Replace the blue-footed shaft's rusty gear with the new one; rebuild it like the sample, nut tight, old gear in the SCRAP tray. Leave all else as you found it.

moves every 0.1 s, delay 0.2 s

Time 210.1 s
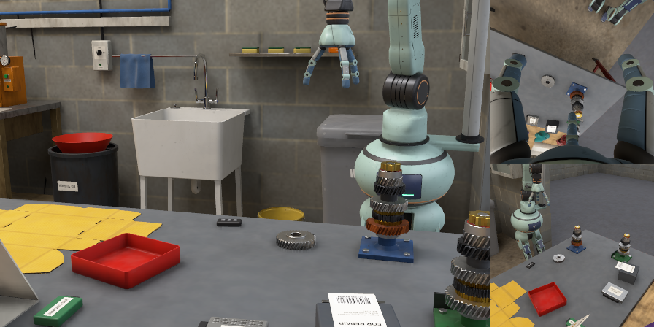C512 R560528633500600499593500464142t500418647i571541647m429541647e618453696

hold
B501499500
B503497501
B505493501
B507489502
B510486503
B513483503
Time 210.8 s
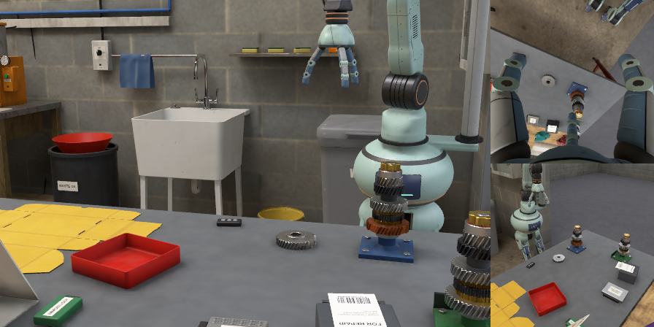C512 R558528632500600500593500464142t500418647i571541647m429541647e616453696

B515479503
B517476504
B519474505
B521472505
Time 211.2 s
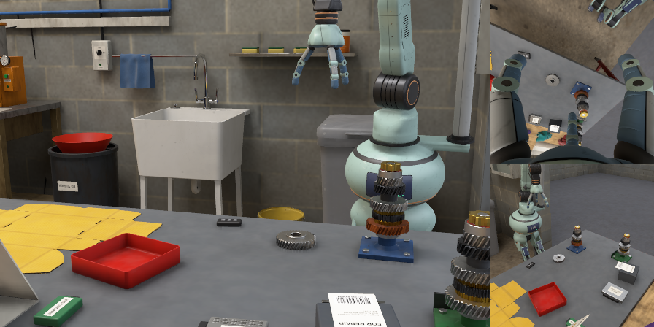C512 R550528629500600500593500464142t500418647i571541647m429541647e608453693

B523470506
B525467506
B526465506
B527464507
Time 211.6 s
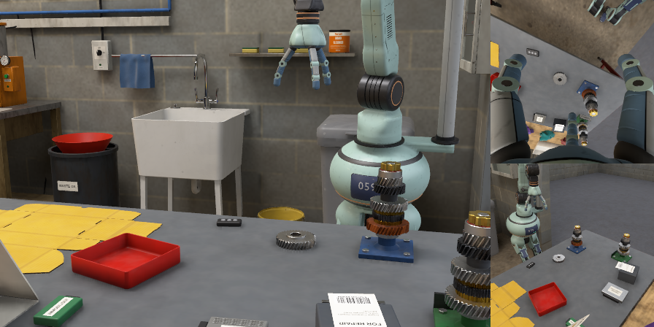C512 R537528624500600499594500466142t500418647i571541647m429541647e594453689

B528463507
B528462507
B528461507
B529461507
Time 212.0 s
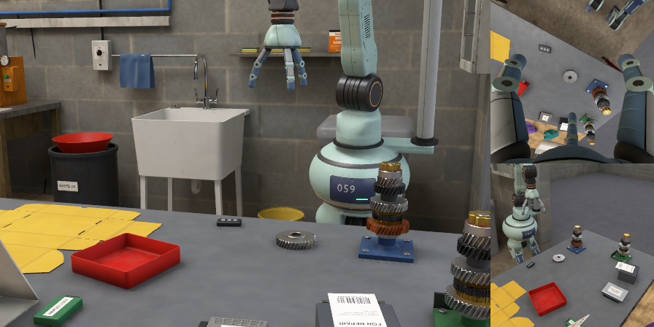C512 R522528618500600499595500468142t500418647i571541647m429541647e575453683

B529461507
B529461507
B528462507
B527464507
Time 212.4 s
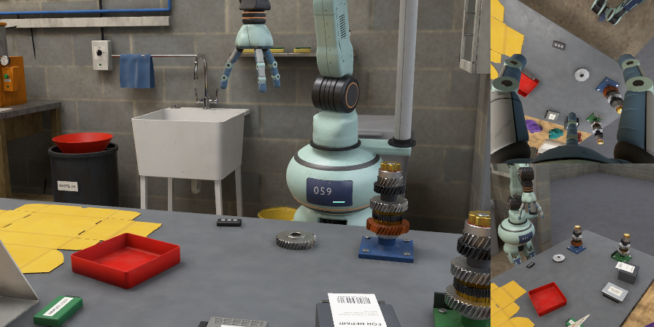C512 R504528610500600499595500470142t500418647i571541647m429541647e556453676

B526465507
B525466506
B524468505
B522470505
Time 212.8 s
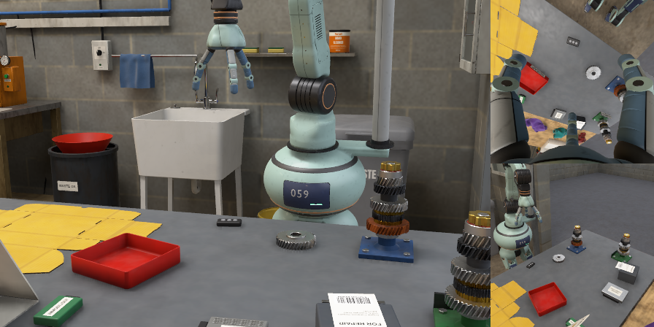C512 R485528601500600500596500472142t500418647i571541647m429541647e537453669

B520472505
B518475505
B517478504
B514481504
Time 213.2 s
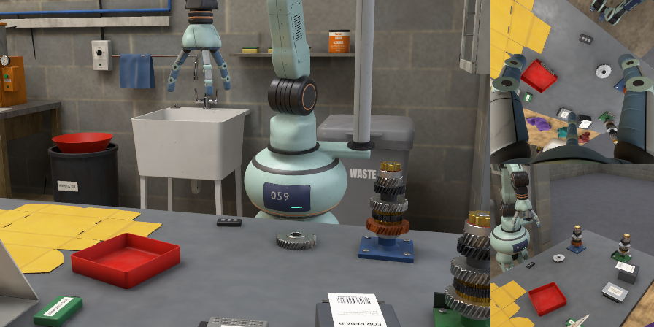C512 R470528594500600500596500473142t500418647i571541647m429541647e522453663

B512484503
B509488502
B507491501
B504494501
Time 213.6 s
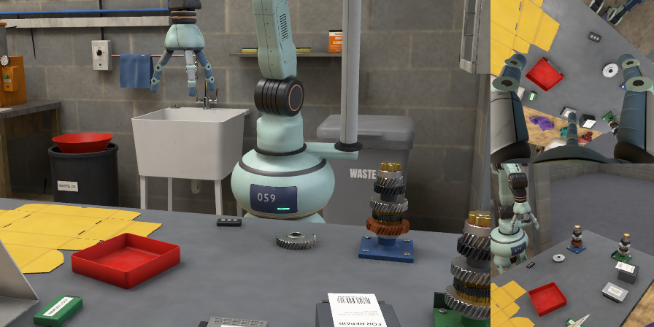C512 R461528590500600500597500475142t500418647i571541647m429541647e512453659

hold
hold
hold
hold
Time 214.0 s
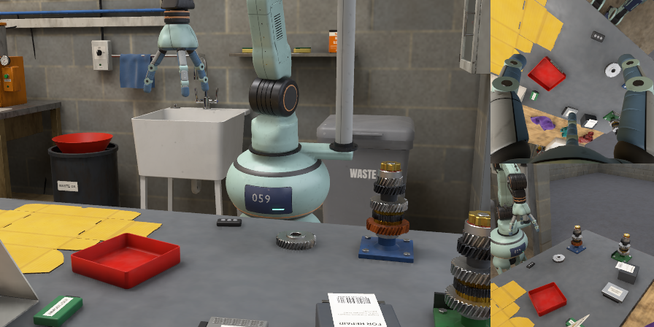C512 R458528588500600500597500475142t500418647i571541647m429541647e509453658

hold
R512502497500505500500t500505500i495497500m505497500
R527504493501510500500t500512500i490494500m510494500
R538506490501514500500i490494500m510494500
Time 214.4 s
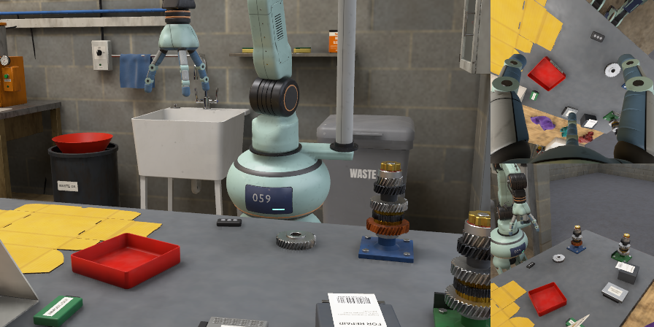C512 R459528589500600500597500475142t500418647i571541647m429541647e509453658

R544507489500516500500t500510499i491495499m509495499
R546508488499517500500t500507500i491495500m509495500
R547508488500518499500t500506500i490495500m510495500
R547507488500518499500t500505500i490494500m510494500
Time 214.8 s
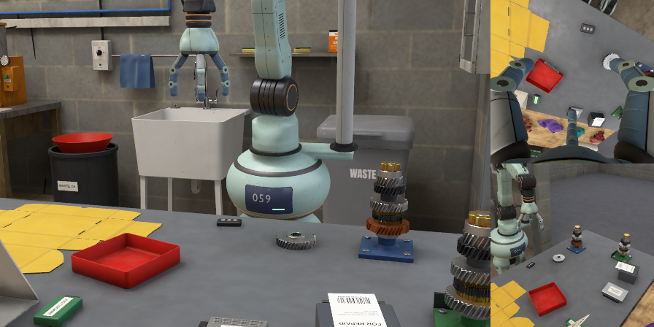C512 R473531585499600500590501457122t500430647i560534647m440534647e513452660

R547507488500518500500t500506500i490494500m510494500
R547508488499518499500t500507500i490494500m510494500
R547508488499518499500t500508500i490494500m510494500
R547508488500518499500t500509500i490494500m510494500
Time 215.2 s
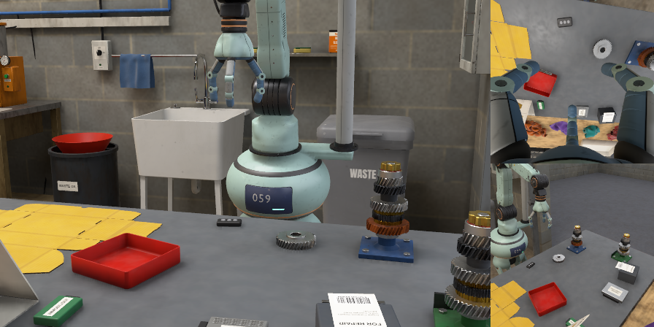C512 R491534580499600500578501437102t500437647i550529647m450529647e515451661

R546508488500518499500t500509500i490494500m510494500
R547508488500518499500t500509500i496497500m505497500
R547508488500518499500t500510500i495497500m505497500
R547508488499518500500t500512500
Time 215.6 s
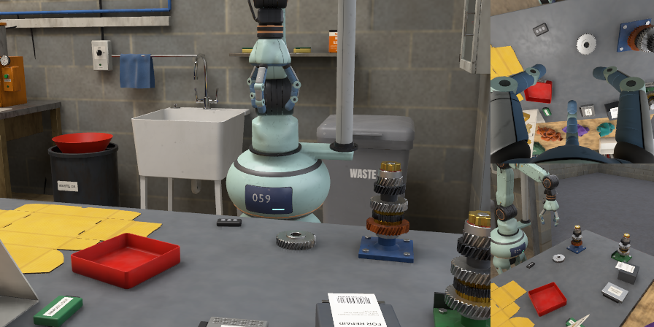C512 R514537575499600500555501417075t500448647i537521647m463521647e517452658

R547508488499518500500t500504499i492496498m508495498
R547508487500518499500t500517496i476486491m524486491
R547508487500518499500t500505499i494497498m506497498
R547508488500518499500t500501501i506503502m494504502
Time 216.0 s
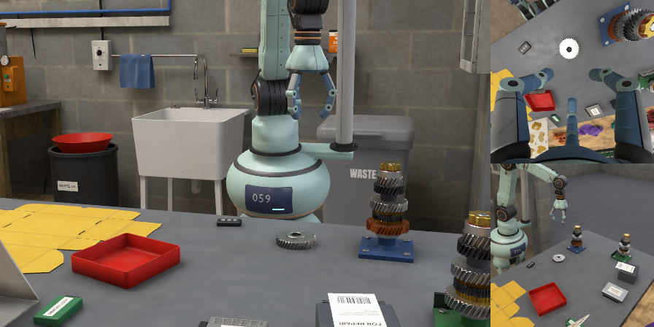C512 R532540571499600500534500406061t500459647i533519647m467519647e521454652

R547508488499518499500
R546508488499518499500
R546508488500518499500
R543508489500516499500i501501500
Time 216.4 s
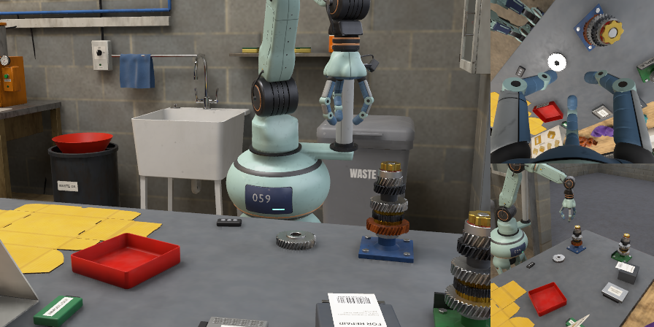C512 R555544565499600500504500400052t500464646i529516646m472516646e527457643

R538507490499514500500
R527504493499511500500
R517503496500507499500
R508502498500503499500
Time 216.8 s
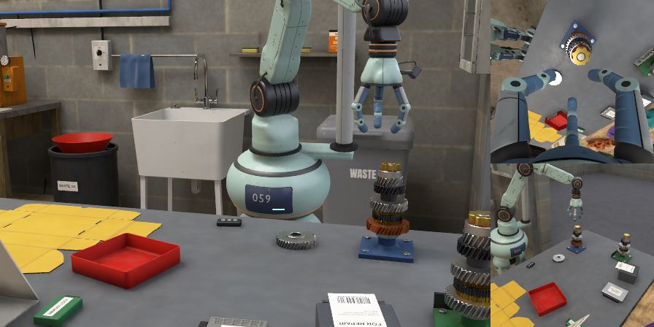C512 R574547560499600500480500402057t500463647i532518647m468518647e536463634

R504501499500502499500
hold
R501500500500500500500
hold
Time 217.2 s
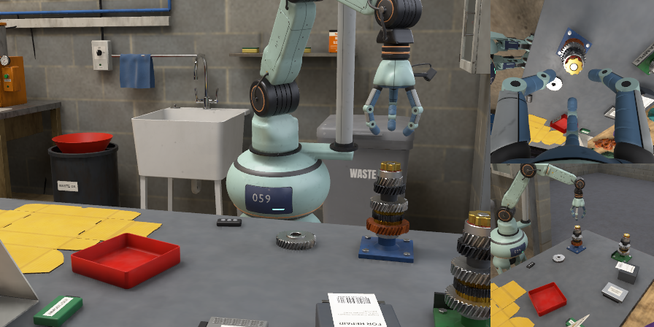C512 R579548559500600500474500404058t500463647i532518647m468518647e538465632

hold
hold
R499508499
R499518499
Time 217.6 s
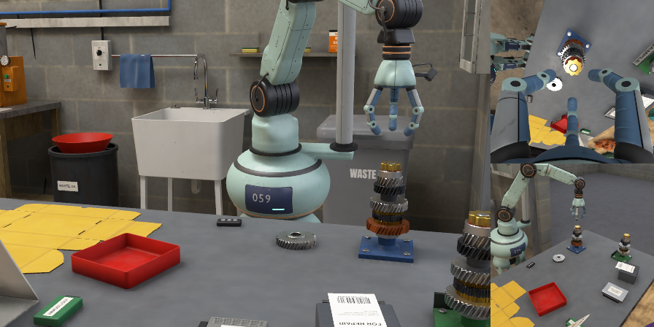C512 R579548559500600500473500404058t500463647i532518647m468518647e538465632

R500527498
R500531498
R500529498
R500524499
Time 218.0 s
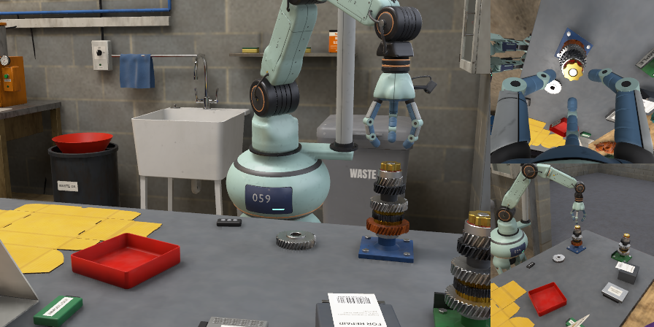C512 R579555558500600500473500404058t500463647i532518647m468518647e539466630

R500519500
R500514500
R500507501
R500502500
